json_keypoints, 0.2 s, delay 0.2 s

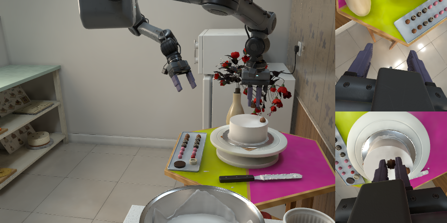R 515 -186 192, 0 1 -100, 97 -25 0, 18. L 299 110 183, 32 -53 -78, -85 -52 0, 70. Base. Camera 150 -1261 553, 4 94 -33, 100 -5 -3
{"right": {"points": [514.6, -187.0, 311.8, 496.1, -181.0, 191.8, 533.1, -190.7, 191.7]}, "left": {"points": [260.6, 173.4, 277.3, 260.9, 86.4, 183.2, 338.1, 133.5, 183.3]}, "base": [0.0, 0.0, 0.000]}

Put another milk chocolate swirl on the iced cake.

{"right": {"points": [519.2, -190.1, 278.1, 502.4, -184.5, 158.1, 536.8, -193.6, 158.1]}, "left": {"points": [260.4, 173.6, 277.3, 260.6, 86.6, 183.1, 337.8, 133.7, 183.1]}, "base": [-0.2, 0.0, 0.000]}
